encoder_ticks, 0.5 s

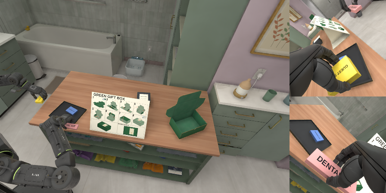R joints 104 65 -84 137 77 -66 47, 422 -132 174, 10 6 -99, 84 53 12, 30, tips 12 11 105, 17 53 106, 3 53 105, -11 53 102, -23 48 92. L joints 105 78 -90 124 110 -56 -12, 428 204 173, 7 -12 -99, -53 84 -14, 46, tips 13 -6 105, 17 -64 106, 4 -64 106, -11 -65 102, -23 -60 92. Torso joints 610. Base. Camera 199 -861 1074, 60 40 -70, 61 -79 8
3227,2786,1090,3610,2923,1302,2579,30,12,11,105,17,53,106,3,53,105,-11,53,102,-23,48,92,3247,2931,1029,3464,3299,1405,1915,46,13,-6,105,17,-64,106,4,-64,106,-11,-65,102,-23,-60,92,610,0,0,2048

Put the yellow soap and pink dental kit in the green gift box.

3226,2786,1090,3609,2922,1303,2578,15,12,27,102,17,43,103,4,50,104,-11,50,101,-23,49,92,3247,2930,1029,3464,3299,1405,1916,31,14,-21,104,18,-56,105,3,-60,105,-10,-63,102,-23,-60,92,610,20,-91,2074
